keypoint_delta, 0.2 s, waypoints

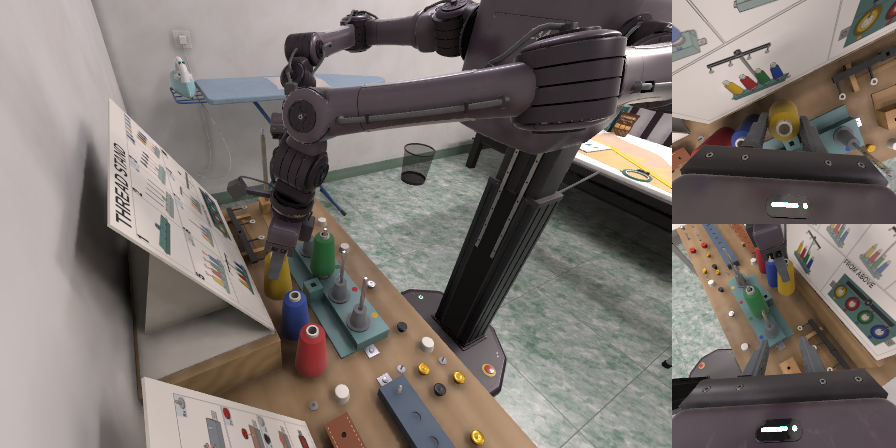R -72 343 664, 1 74 -67, -100 0 -2, 43. L -81 421 435, -21 98 1, 4 0 100, 44. Base. Camera 539, 4 60 80, 100 -7 0

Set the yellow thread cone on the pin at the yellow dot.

R500500500 L511453495505500498496500510 B500500500
